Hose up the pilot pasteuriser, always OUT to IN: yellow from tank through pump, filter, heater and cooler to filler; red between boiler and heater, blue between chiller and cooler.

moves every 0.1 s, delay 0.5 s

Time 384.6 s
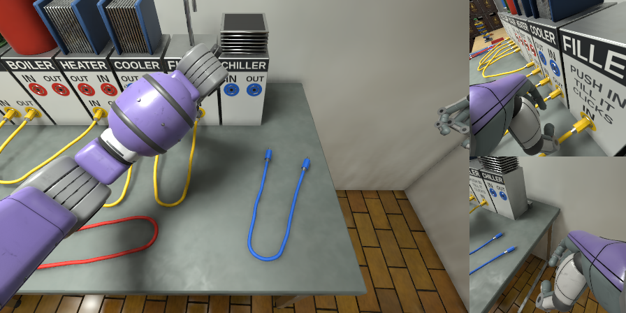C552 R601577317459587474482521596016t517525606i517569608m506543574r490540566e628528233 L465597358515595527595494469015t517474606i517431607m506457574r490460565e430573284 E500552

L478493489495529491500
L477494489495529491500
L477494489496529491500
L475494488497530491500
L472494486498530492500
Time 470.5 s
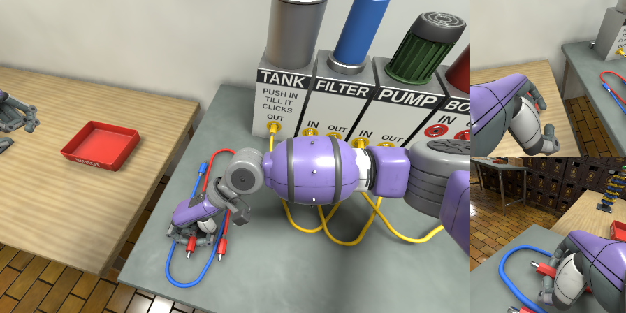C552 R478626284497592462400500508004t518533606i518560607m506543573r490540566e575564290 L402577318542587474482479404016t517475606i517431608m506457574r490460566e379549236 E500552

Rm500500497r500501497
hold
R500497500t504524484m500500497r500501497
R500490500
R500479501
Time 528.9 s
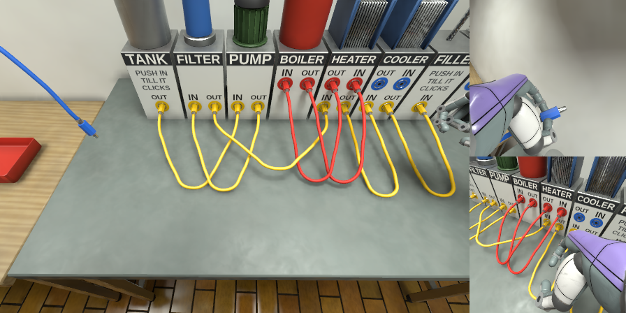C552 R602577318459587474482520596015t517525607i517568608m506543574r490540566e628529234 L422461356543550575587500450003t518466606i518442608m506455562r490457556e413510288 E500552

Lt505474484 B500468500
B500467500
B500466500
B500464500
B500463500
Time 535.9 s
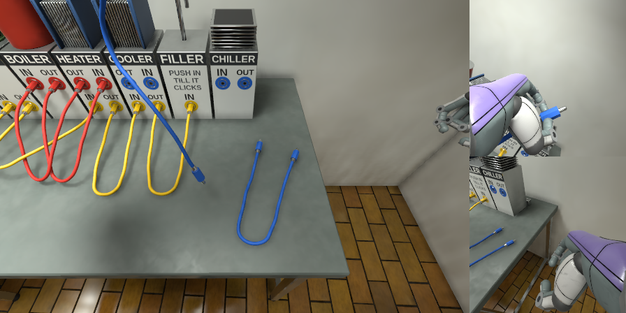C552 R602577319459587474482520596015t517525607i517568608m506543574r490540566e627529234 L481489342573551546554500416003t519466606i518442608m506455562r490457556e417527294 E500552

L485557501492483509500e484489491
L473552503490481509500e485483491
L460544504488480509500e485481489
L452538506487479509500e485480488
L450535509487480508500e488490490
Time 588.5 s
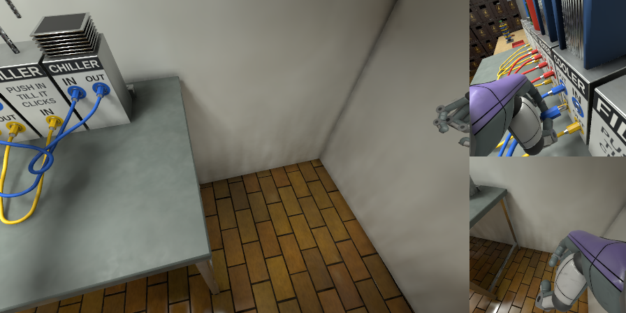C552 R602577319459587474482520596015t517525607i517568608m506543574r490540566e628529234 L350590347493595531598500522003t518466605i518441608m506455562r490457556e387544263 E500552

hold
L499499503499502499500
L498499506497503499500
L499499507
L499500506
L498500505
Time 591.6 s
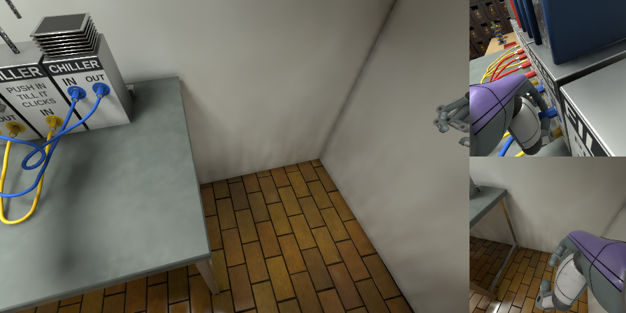C552 R602577319459587474482520596015t517525607i517568608m506543574r490540566e627529234 L347594356493594534598501517002t516464605i518439609m506455562r490457556e392546270 E500552

L499500494
L499499493499499500500
L499499494499499500500
hold
hold
L499500496t501481488i504523485
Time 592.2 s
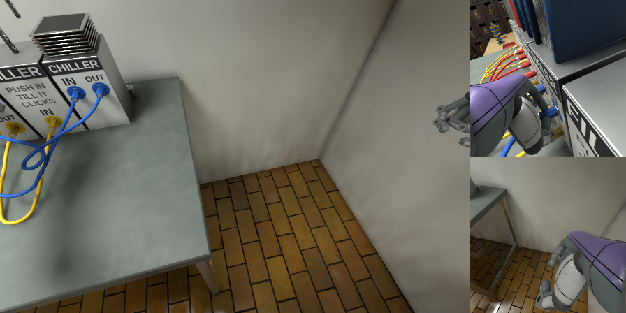C552 R602577319459587474482520596015t517525607i517568608m506543574r490540566e628529234 L347594355494594533599500516002t517464605i518439609m506455562r490457556e392545269 E500552

L499500497t500493497i501509496
Lt500501500i500499500
Lt500501500
L499500498t500501500i500498500
L499499498t499502500i500498499
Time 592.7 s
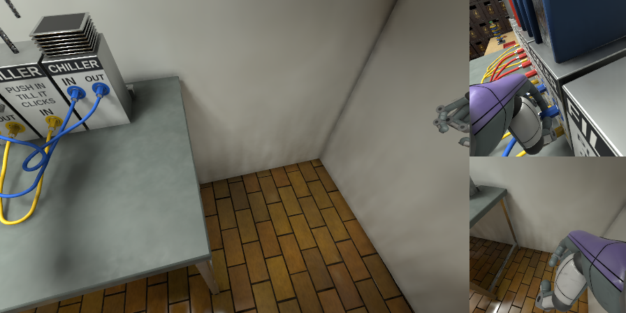C552 R602577318459587474482520596015t517525607i517568608m506543574r490540566e628529234 L348594355495594532599500517002t518464605i519439609m506455562r490457556e392545269 E500552

L500495495t499505501i499494499m500501502r500501502e494494494
L502489491t498509501i499494499m500501505r500501505
L506480486499500499500t499508501i499496499m500500506r500501505
L511475481497501498500t499503500m500500506r500501505
L516472476494509497500m500500506r500501505
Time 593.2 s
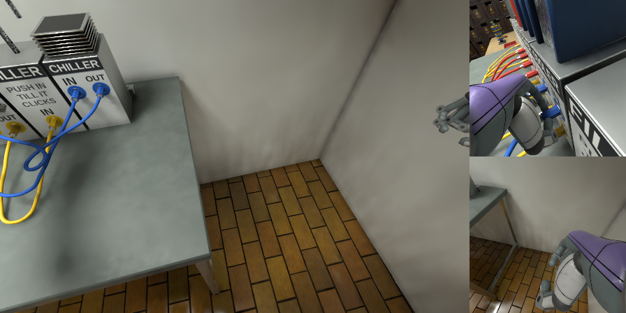C552 R602577319459587474482520596015t517525607i517568608m506543574r490540566e627529234 L347593355494594532599500517007t519467606i518437610m506455562r490457556e392545269 E500552

L520473474492519494500m500501505r500502504
L521480477493525492500r500501503
L520488482495528491500
L519493486496529490500
L519495488497530489500
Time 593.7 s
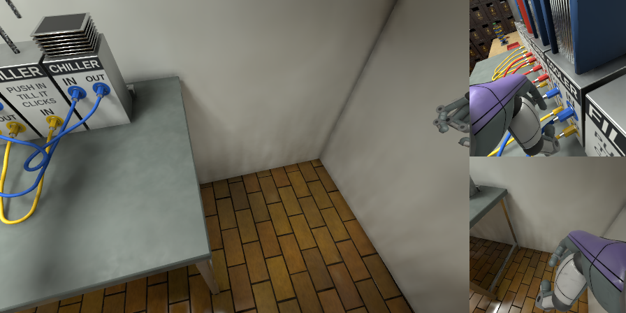C552 R602577319459587474482520596015t517525607i517568608m506543574r490540566e627529234 L352583346498596528599499512017t517475607i517431608m506456571r490459563e385540260 E500552

L519497488499530489500
L518499489500529489500
L519500490501529489500
L520501491502530490500
L520502491503530491500
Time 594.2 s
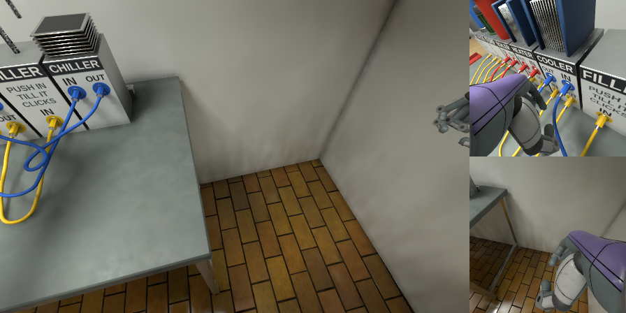C552 R602577319459587474482520596015t517525607i517568608m506543574r490540566e627529234 L364577336524596514591482464016t517475607i517431608m506456574r490460566e378534245 E500552

L520502490503529491500
L522502490504529492500
L524503489504529494500
L526503489505530495500
L528502487505530496500
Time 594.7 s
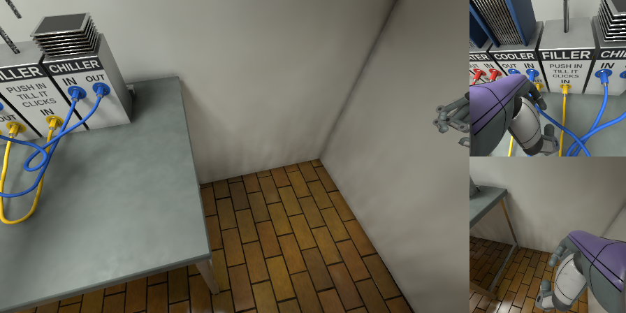C552 R602577319459587474482520596015t517525607i517568608m506543574r490540566e627529234 L375577330544590496555470422016t517475607i517431608m506456574r490460566e376531238 E500552

L530501485505526498500
L530499484505520499500
L527497484503512499500
L521496486502504500500
L512498491
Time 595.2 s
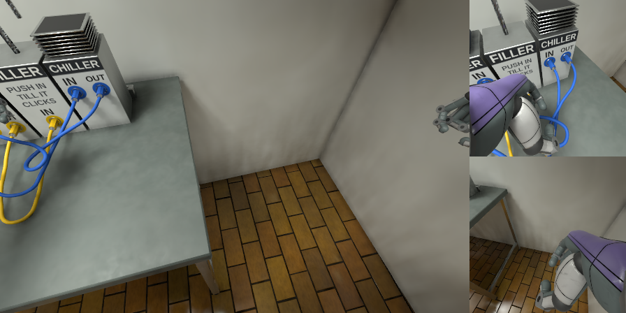C552 R602577319459587474482520596015t517525607i517568608m506543574r490540566e628529234 L389578323546586478502474403016t517475607i517431608m506456574r490460566e376532237 E500552

L504499497
hold
hold
hold
E502500
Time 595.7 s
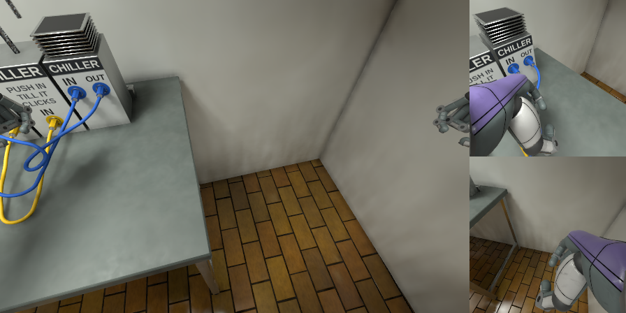C552 R602577319459587474482520596015t517525607i517568608m506543574r490540566e627529234 L401577316542587475483480403016t517475607i517431608m506456574r490460566e375528231 E500552

E518496
E547488
E582478
E610470
E625466
E621468
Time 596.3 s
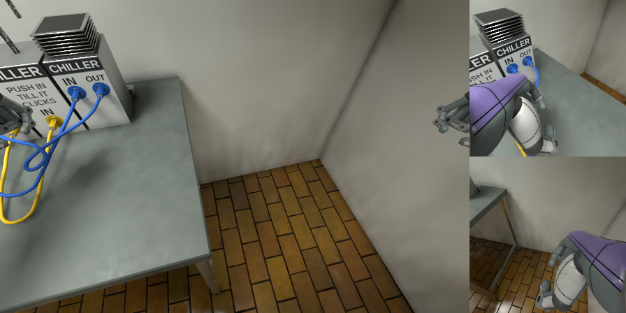C552 R602577318458587474483520596015t517525607i517568608m506543574r490540566e627529233 L402576316542587474483480404016t517475607i517431608m506456574r490460566e375528232 E500552

E601473
E566483
hold
hold
hold
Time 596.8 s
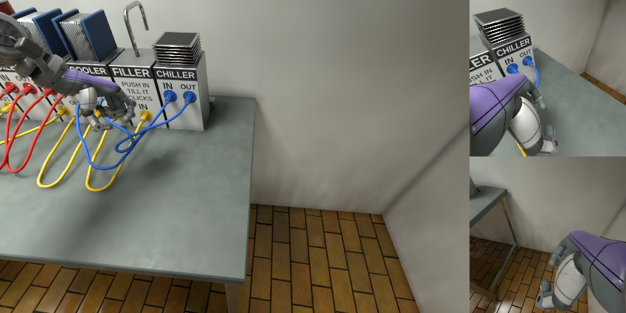C545 R632580259451587496529520593015t517525607i517568608m506543574r490540566e615532173 L454579351525587458440480423016t517475607i517431608m506456574r490460566e391531288 E528544

hold
hold
hold
L490502496
L479505491
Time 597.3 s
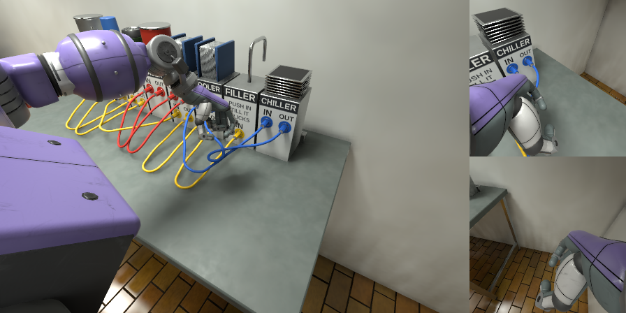C540 R636581219452587511555520581015t517525607i517568608m506543574r490540566e595533141 L492581359512587452420480443016t517475607i517431608m506456574r490460566e414533317 E545540

L467507485e479482479
L459508480
L455508479
L454509479
L460509481
L465507484
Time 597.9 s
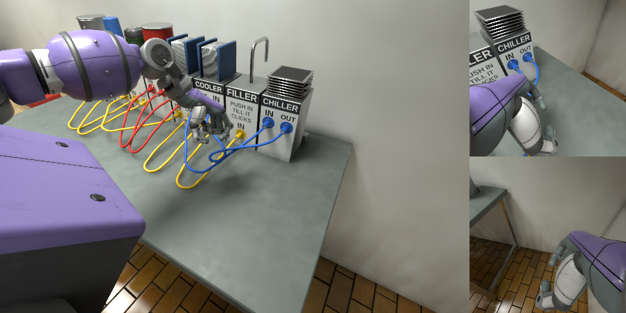C540 R636581219452587511555520581015t517525607i517568608m506543574r490540566e594533141 L484583355511587452420480444016t517475607i517431608m506456574r490460566e408527312 E545540

L472506488
L480504491
L489502495
hold
hold
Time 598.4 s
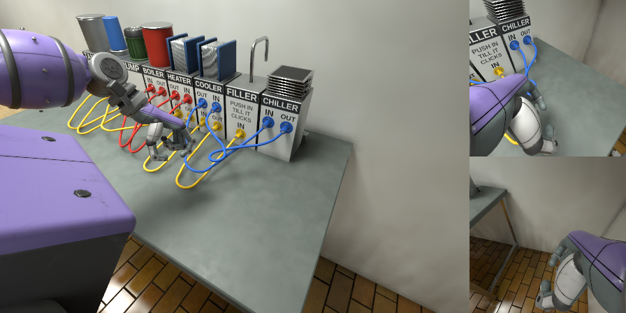C540 R636581219452587511555520581015t517525607i517568608m506543574r490540566e594533141 L462587344512587452420480443016t517475607i517431608m506456574r490460566e399516296 E545540

hold
hold
hold
hold
hold
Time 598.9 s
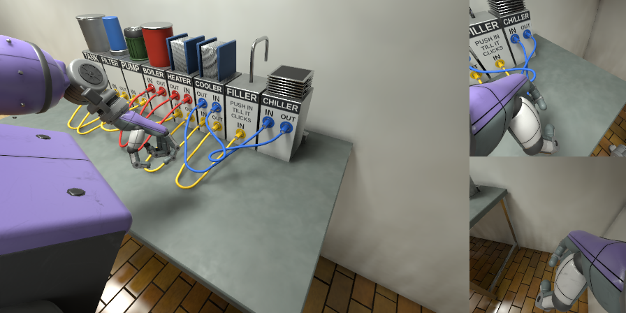C540 R636581219452587511555520581015t517525607i517568608m506543574r490540566e594533141 L456588342512587452420480443016t517475607i517431608m506456574r490460566e397515293 E545540

hold
hold
hold
hold
hold
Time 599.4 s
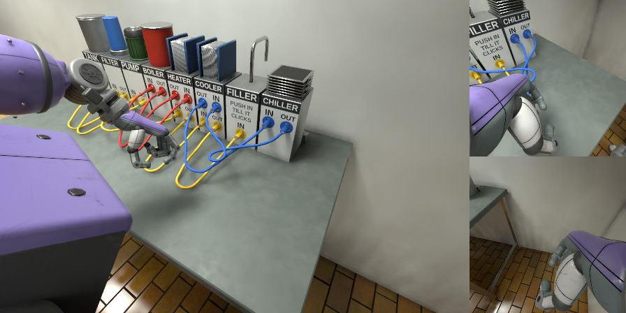C540 R636581219452587511555520581015t517525607i517568608m506543574r490540566e594533141 L456588342512587452420480443016t517475607i517431608m506456574r490460566e397515293 E545540

hold
hold
hold
hold
hold
